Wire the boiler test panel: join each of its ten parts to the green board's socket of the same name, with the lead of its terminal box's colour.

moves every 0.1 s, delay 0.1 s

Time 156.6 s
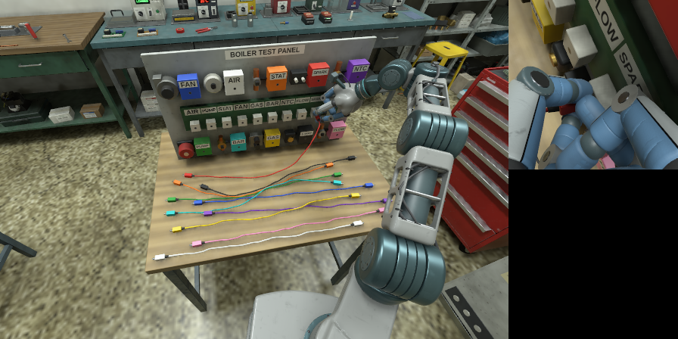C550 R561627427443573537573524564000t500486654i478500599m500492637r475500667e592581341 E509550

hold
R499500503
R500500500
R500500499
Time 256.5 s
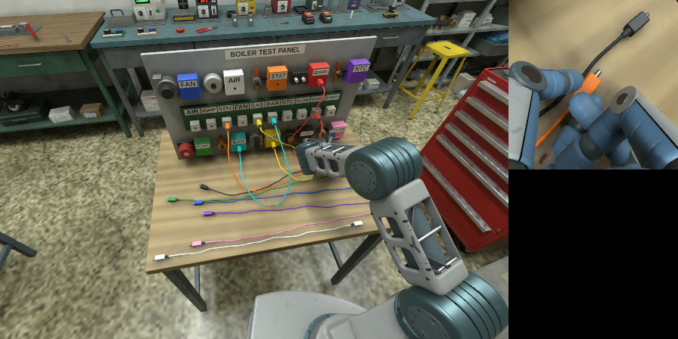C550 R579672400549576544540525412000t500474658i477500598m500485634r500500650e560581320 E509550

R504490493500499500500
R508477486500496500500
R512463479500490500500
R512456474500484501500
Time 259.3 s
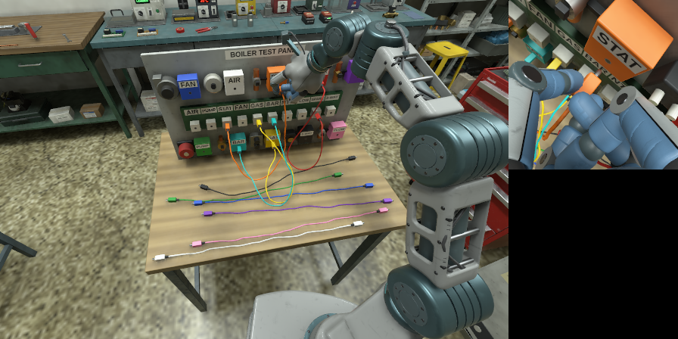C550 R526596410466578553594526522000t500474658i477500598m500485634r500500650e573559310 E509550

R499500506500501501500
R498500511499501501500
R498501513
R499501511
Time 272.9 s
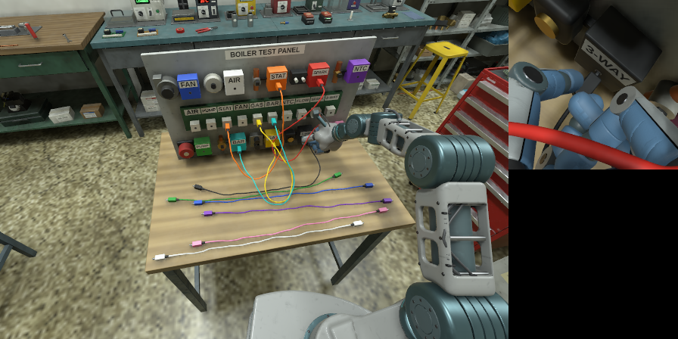C550 R559658420467576556594525522000t500474659i477500598m500485634r500500650e587577320 E509550

hold
hold
hold
hold
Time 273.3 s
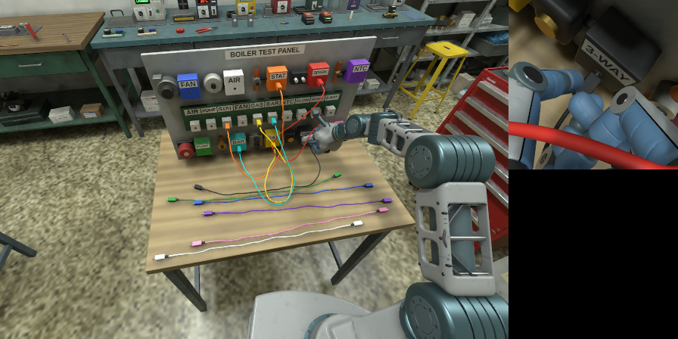C550 R559658420467576556594525522000t500474659i477500598m500485634r500500650e587577320 E509550

hold
R499500506
R499500508
R499500509
R499500509
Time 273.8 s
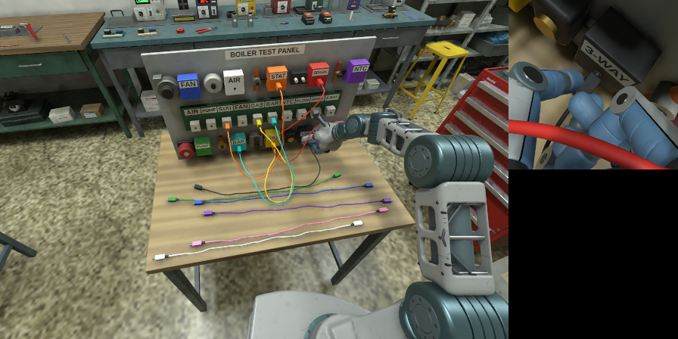C550 R559658421467576555594525522000t500474659i477500598m500485634r500500649e587577321 E509550

R500500509
hold
R500500508
hold
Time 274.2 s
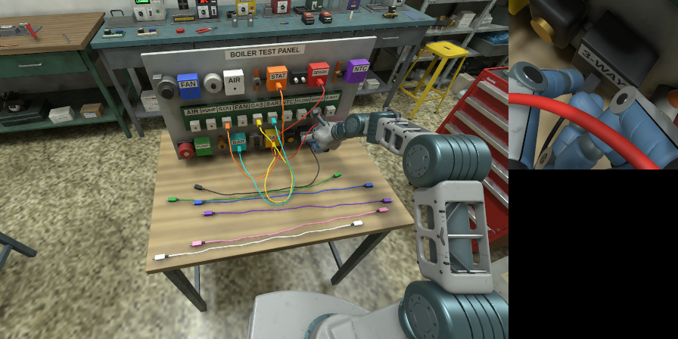C550 R559658422467576556594525522000t500474659i477500598m500485634r500500649e587578322 E509550

R500500508
hold
hold
R500499508498501501500
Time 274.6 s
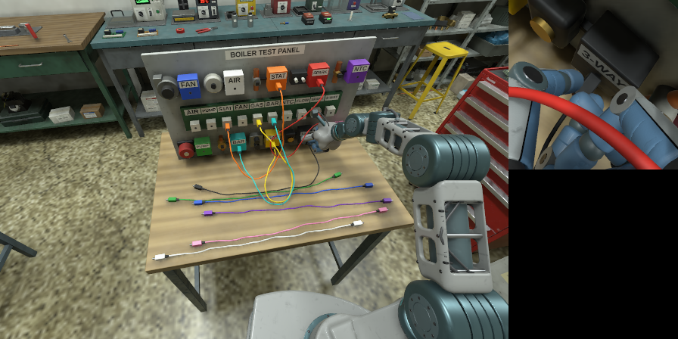C550 R558658422467576556594525522000t500474659i477500598m500485633r500500649e587578322 E509550

hold
hold
hold
R500499502
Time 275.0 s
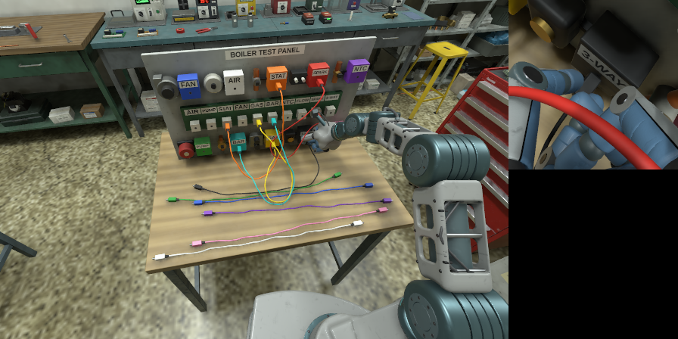C550 R558658422467576556594525522000t500474659i477500598m500485633r500500649e587578322 E509550

R500500498
R500500497
hold
hold
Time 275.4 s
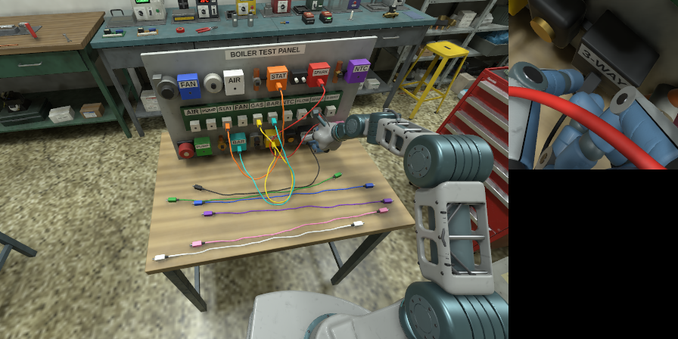C550 R559658421467576556594525521000t500474659i477500598m500485633r501500649e587577320 E509550

hold
hold
Rt500501497r502500499
Rt500487496r503500498
Rt500489495r504500498
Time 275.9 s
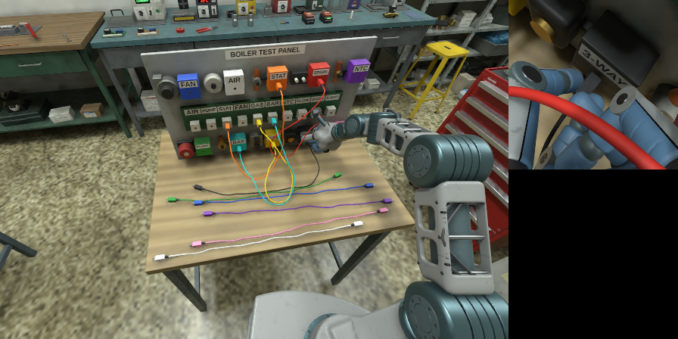C550 R559658421467576556594526521000t500472658i477500598m500485633r500500650e587577321 E509550

Rt500489495r503500498
Rt500490501r503500498
Rt500496503r503500498
Rt500500504
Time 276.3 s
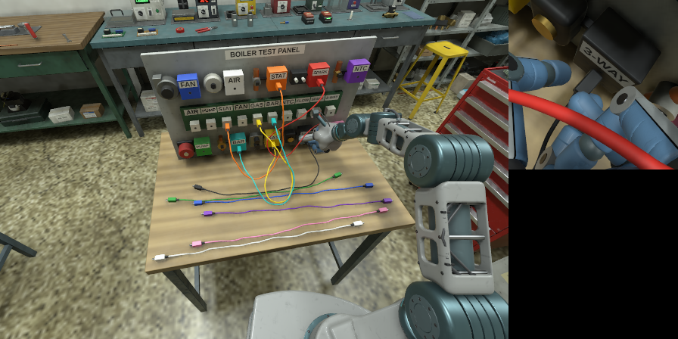C550 R559658421467576556594526521008t500458655i477500598m500485634r499500650e587577321 E509550

Rt500503502
Rt500503501
hold
hold
hold
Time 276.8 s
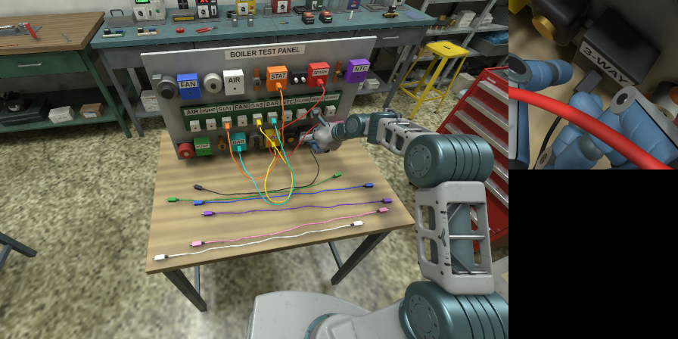C550 R559658421467576556594526521006t500461658i477500598m500485634r499500651e587577321 E509550

R502493492
R504485482
R506477469
R508476458
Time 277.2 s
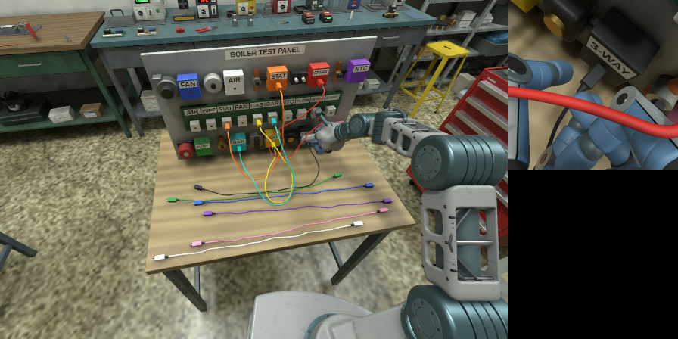C550 R560654416467576555594526521006t500461658i477500598m500486635r499500651e588574317 E509550

R509477452
R507480449e505480451
R500481452e501481453
R491479455
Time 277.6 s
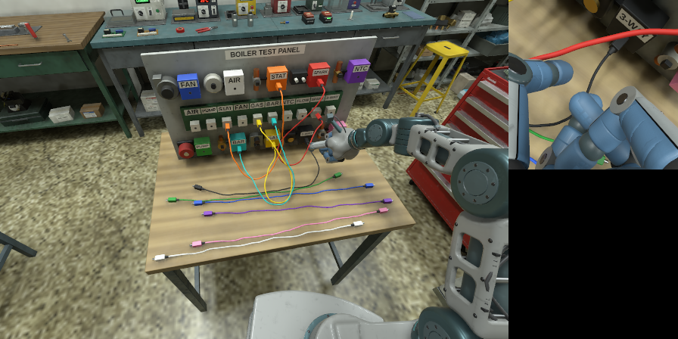C550 R563645396467576555594526521006t500461658i477500598m500486635r499500651e590564298 E509550

R480477459
R472475462499499500500
R465477465499496500500
R461482468500492500500
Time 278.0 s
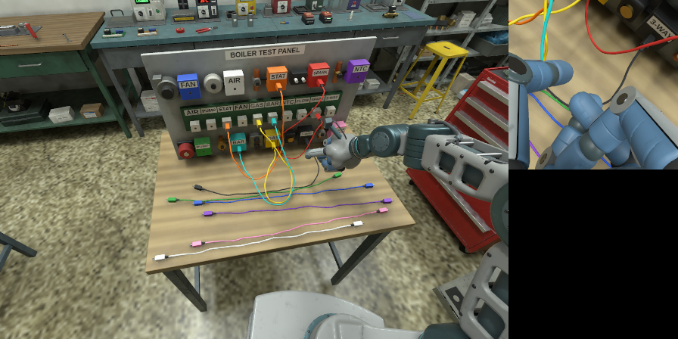C550 R555636381466576555594526521006t500461658i477500598m500486635r499500651e587556281 E509550

R457487472500488500500
R454491474500485500500
R451496478499484500500
R449500481499484500500
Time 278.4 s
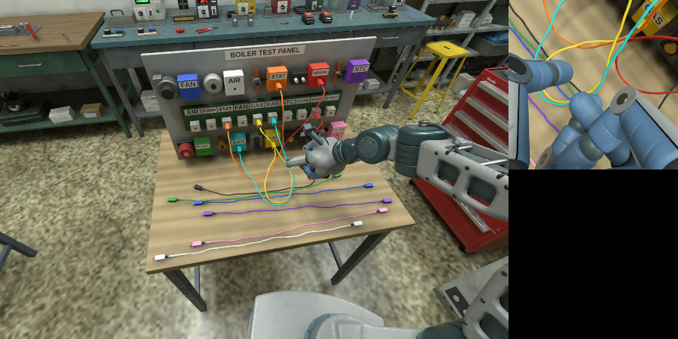C550 R535630367457576549589525538006t500461658i477500598m500486635r499500651e584552273 E509550

R449503484500484500500
R449506486500484501500e487507515
R448509490500484501500e485508520
R448512493501485501500
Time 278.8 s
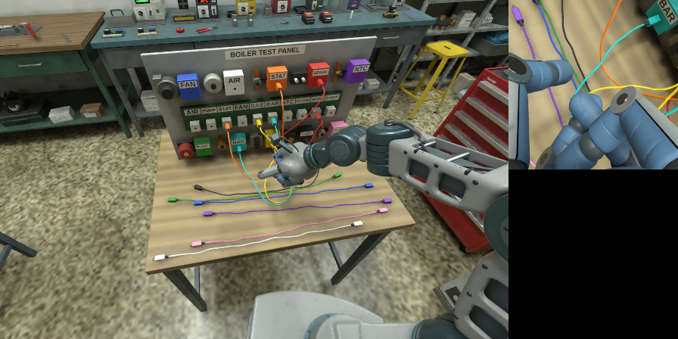C550 R513631360447576537577526558006t500461658i477500598m500486635r499500651e580553277 E509550

R447514498501485501500
R448517500500485500500
R450519504500485500500
R452522509500485501500
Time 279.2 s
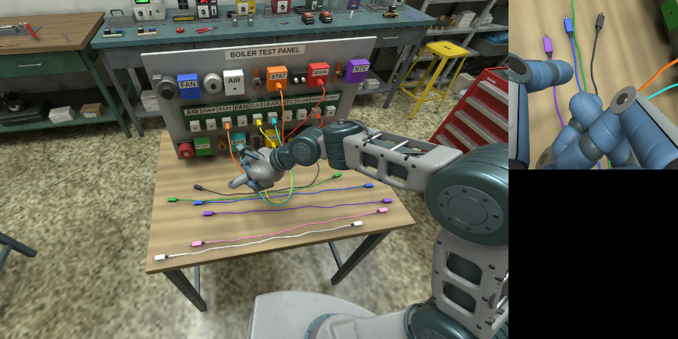C550 R491638358440576525563526573006t500461658i477500598m500486635r499500651e571557290 E509550

R453524513500485501500
R455525517501485501500
R458527521501485501500e470534545
R461529525501485501500
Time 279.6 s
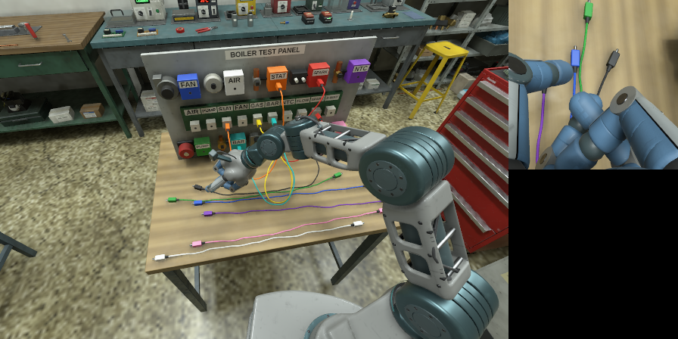C550 R471648364436576511545526586006t500461658i477500598m500486635r499500651e559566309 E509550

R466531529500485501500
R470530532500486501500
R478526529501490501500
R485519522501495501500
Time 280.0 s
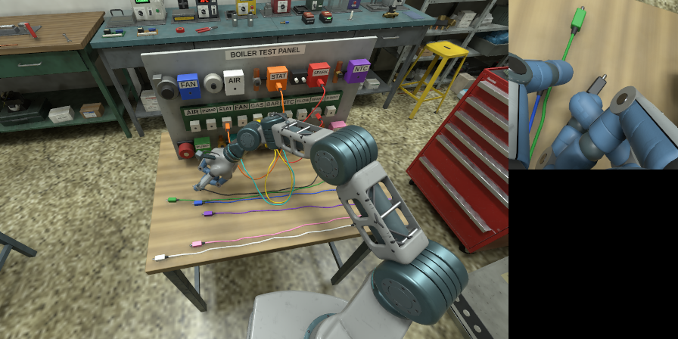C550 R457661375435576497526526593006t500461658i477500598m500486635r499500651e546583330 E509550

R493510512
R498504505500500500500
hold
hold
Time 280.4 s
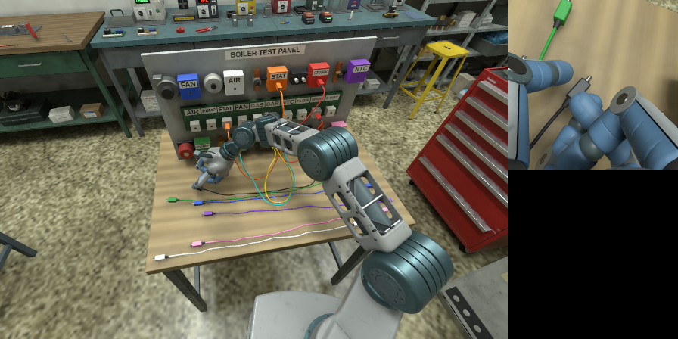C550 R454665380435576495523526594006t500461658i477500598m500486635r499500651e541589337 E509550

R500499500
hold
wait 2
R500499500
hold
